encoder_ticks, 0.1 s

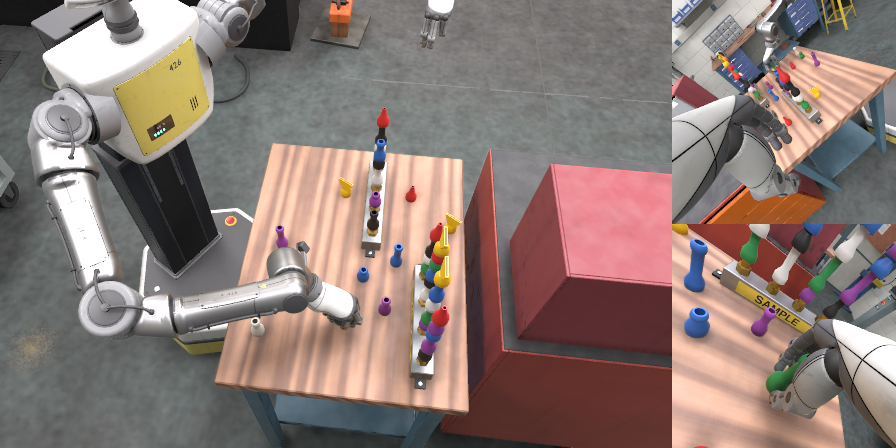R joints 60 41 -61 85 -130 57 -143, 684 -70 48, 1 0 -100, 92 38 0, 24, tips 15 30 134, 25 70 135, 7 70 135, -11 44 64. L joints 3 110 -9 80 147 -82 -82, 438 639 297, 0 0 -100, -37 93 0, 42, tips 14 -21 134, 26 -80 135, 6 -80 135, -11 -43 71. Torso joints 741. Base. Camera 987 -465 1196, -34 43 -83, 78 62 0
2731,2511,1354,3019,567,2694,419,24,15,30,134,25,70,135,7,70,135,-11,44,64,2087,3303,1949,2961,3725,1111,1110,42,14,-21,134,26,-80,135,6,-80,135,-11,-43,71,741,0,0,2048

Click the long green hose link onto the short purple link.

2769,2482,1352,3054,561,2751,463,9,16,43,131,24,64,133,7,64,133,-11,45,61,2087,3303,1949,2961,3726,1111,1110,42,14,-21,134,26,-80,135,6,-80,135,-11,-43,71,741,0,0,2048
